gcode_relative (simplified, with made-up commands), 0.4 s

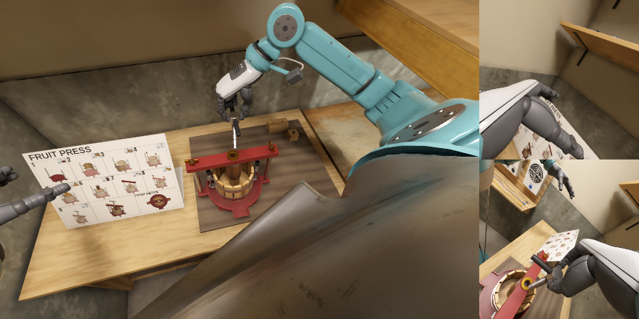R 385 -281 399, -1 -1 -100, 48 87 -1, 10, tips 15 29 124, 15 64 125, 6 45 62. L 433 120 453, 55 -77 -32, -81 -59 1, 96, tips 15 12 123, 21 -106 124, 4 -106 125. Base. Head -39 55. Camera 75 -46 766, 44 -36 -82, -63 -77 0

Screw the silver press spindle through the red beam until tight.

T1 G91 G1 X-3.6 Y11.4 Z-8.0 A0.0 B0.3 C2.0 S0.0
